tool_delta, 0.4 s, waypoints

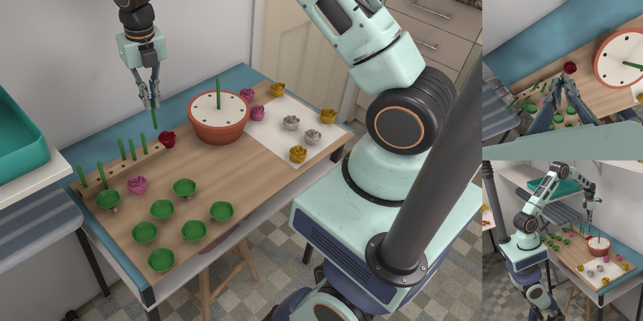R -204 634 817, 1 100 1, 86 -1 51, 8. Base. Camera 1586, 2 72 70, 100 -3 0

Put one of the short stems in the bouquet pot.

R525653443500499497492 B500500500
